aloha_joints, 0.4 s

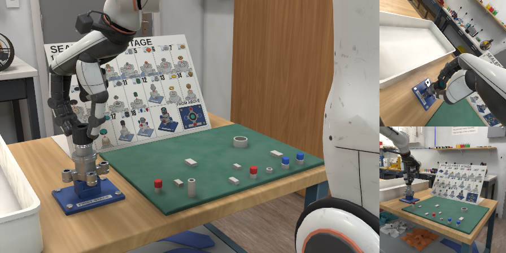R joints 3 2 110 14 41 -50, 622 50 152, 0 1 -100, 94 35 0, 31, tips 22 40 176, 34 92 178, 9 92 177, -15 61 79, -31 59 72. Torso joints 448. Base. Camera -97 340 406, 75 -57 -32, -61 -79 0
[0.046, 0.031, 1.926, 0.247, 0.724, -0.873, 0.23, 0.022, 0.040, 0.176, 0.034, 0.092, 0.178, 0.009, 0.092, 0.177, -0.015, 0.061, 0.079, -0.031, 0.059, 0.072, 0.448, 0.000, 0.000, 0.000]

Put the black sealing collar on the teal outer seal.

[-0.047, -0.013, 1.975, -0.144, 0.614, -0.174, 0.12, 0.022, 0.051, 0.174, 0.032, 0.085, 0.176, 0.009, 0.088, 0.176, -0.015, 0.060, 0.079, -0.031, 0.059, 0.072, 0.448, 0.000, 0.000, 0.000]
